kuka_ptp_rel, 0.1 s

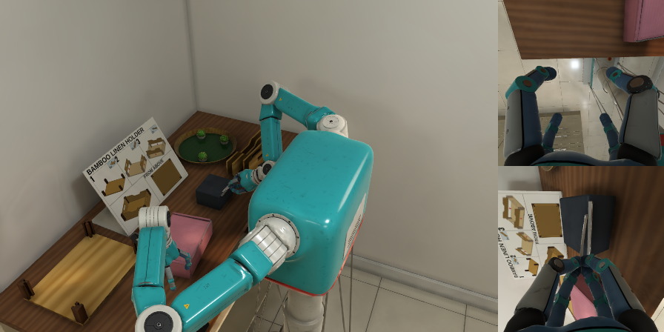R joints 85 49 -126 139 2 -88 0, 398 -219 123, 80 2 -59, -43 70 -56, 0, tips 0 -6 123, 7 0 124, 0 6 122, -7 0 124. L joints 34 85 -18 137 -79 97 17, 296 334 260, 0 -8 -100, 72 -69 6, 90, tips 0 52 123, 51 0 123, 0 -52 123, -51 0 123. Torso joints 537. Base. Camera -299 986 1261, 37 -71 -60, -89 -45 -2

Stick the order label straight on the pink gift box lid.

R: PTP_REL {A1 0.41, A2 -1.67, A3 2.67, A4 -1.54, A5 3.82, A6 -0.84, A7 0.07}
L: PTP_REL {A1 -0.15, A2 -0.07, A3 -0.11, A4 0.00, A5 -0.23, A6 -0.10, A7 -0.05}
L: GRIP(90.3)
SET_torso({t1 1.2})
